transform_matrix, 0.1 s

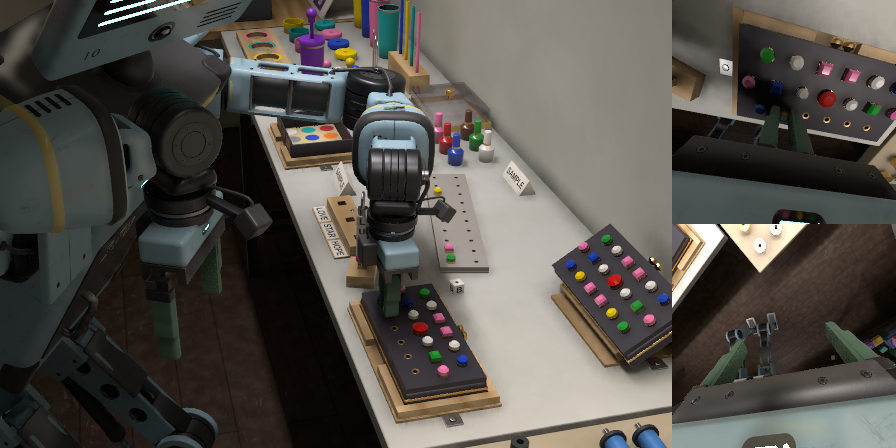R 332 -314 260, 0 0 -100, 0 -100 0, 110. L 482 34 62, -1 0 -100, 45 -90 0, 14. Base. Camera 670 -1060 827, -21 84 -50, 97 24 0
right matrix: 1.000 0.000 0.001 0.332 0.000 -1.000 0.000 -0.314 0.001 0.000 -1.000 0.260; gripper: 0.110
left matrix: 0.895 0.445 -0.006 0.482 0.445 -0.895 0.001 0.034 -0.005 -0.003 -1.000 0.062; gripper: 0.014
base: 0.000 0.000 0.000

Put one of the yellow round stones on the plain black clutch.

left matrix: 0.896 0.445 -0.006 0.482 0.445 -0.896 0.001 0.034 -0.005 -0.003 -1.000 0.052; gripper: 0.000
